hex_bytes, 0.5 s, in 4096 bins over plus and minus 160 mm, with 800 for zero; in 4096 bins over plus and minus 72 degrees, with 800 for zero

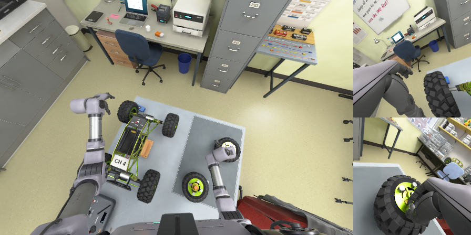R 361 916 85, -1 100 0, 98 1 19, 9, tips 15 35 124, 22 59 125, 5 60 125, -11 40 63, -27 38 57. L -440 700 361, 0 100 0, 4 0 -100, 96, tips 15 12 123, 26 -105 124, 5 -106 125, -16 -106 122, -40 -102 103. Base. Camera 1773, 0 93 36, 100 0 0

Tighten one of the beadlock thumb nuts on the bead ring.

80D8117FE7FA804B49FFF8008008008008008008008008007FF8077C77FF8007DF800800800800800800000800800800800800800800800800800800800800800800800800800
